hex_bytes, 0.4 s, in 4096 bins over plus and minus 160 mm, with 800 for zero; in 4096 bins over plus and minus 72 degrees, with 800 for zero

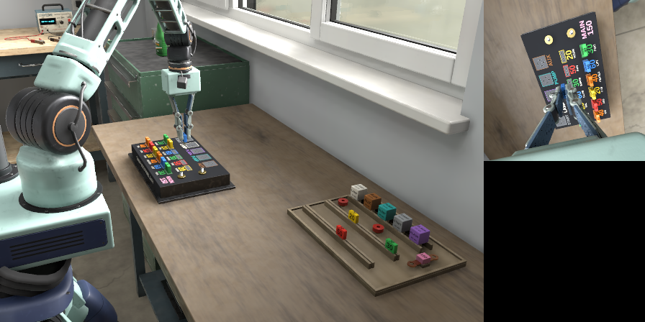R -166 521 1348, 1 100 -2, -91 0 -41, 8. Base. Camera 645, 0 41 91, 100 0 0

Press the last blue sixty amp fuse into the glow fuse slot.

5BD8B08FA800800800FFF800800800
